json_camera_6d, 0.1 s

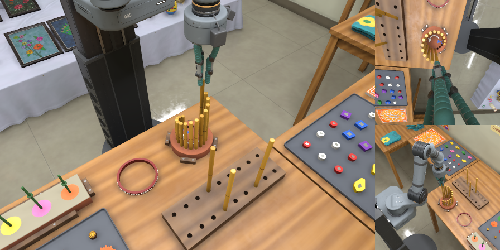R 43 -130 780, 1 66 75, -100 -4 4, 11. Base. Camera 752, -1 -66 -75
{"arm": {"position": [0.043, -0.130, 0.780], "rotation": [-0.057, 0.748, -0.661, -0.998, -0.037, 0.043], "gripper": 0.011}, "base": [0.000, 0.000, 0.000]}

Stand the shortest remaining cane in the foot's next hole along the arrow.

{"arm": {"position": [0.044, -0.124, 0.786], "rotation": [-0.057, 0.748, -0.661, -0.998, -0.037, 0.045], "gripper": 0.007}, "base": [0.000, 0.000, 0.000]}
